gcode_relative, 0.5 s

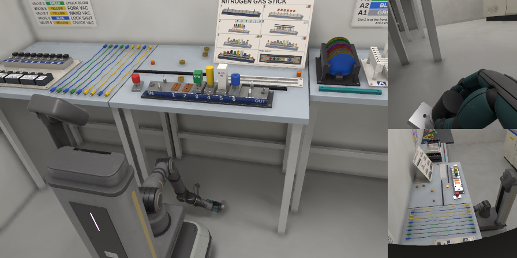R 440 -186 75, 60 -51 -62, -65 -76 0, 27, tips 12 18 104, 18 58 105, 3 56 104. Base. Camera -613 -476 1509, 74 27 -62, 27 -96 -9

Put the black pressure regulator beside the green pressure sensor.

G91 G1 X-9.4 Y3.3 Z14.3 A1.8 B2.4 C-12.4 S12.4
